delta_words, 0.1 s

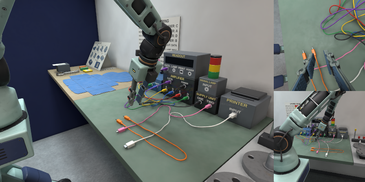R -13 255 597, -25 90 35, 81 0 58, 28. Base. Camera 355, -1 35 94, 100 3 0

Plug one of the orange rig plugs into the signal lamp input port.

R left 24 down 21 near 1 ccw 7 B500500500
